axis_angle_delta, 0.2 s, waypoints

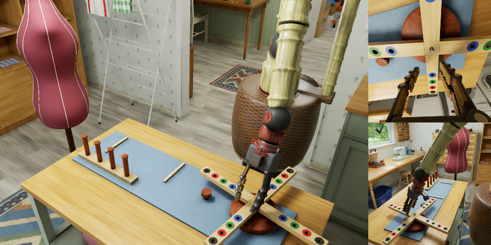R 567 110 108, 39 -8 -92, 24 97 1, 56. Camera 1309 326 875, -72 -44 -54, -52 85 0

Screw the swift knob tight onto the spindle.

position: -0.5 -4.3 1.8; rotation: 0.20 0.94 -0.28 7.2; gripper: 5.9
